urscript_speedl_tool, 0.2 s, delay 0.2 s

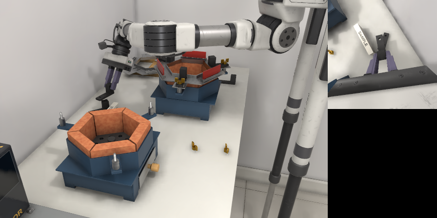R -207 500 1053, -30 85 -43, -82 0 57, 21. Base. Camera 1369, 0 50 87, 100 0 0

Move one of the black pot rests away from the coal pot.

speedl(in_tool([-0.255, 0.053, -0.067, 0.00, 0.00, 0.00]), a=5)
rq_move(255)
set_base([0.000, 0.000, 0.00])
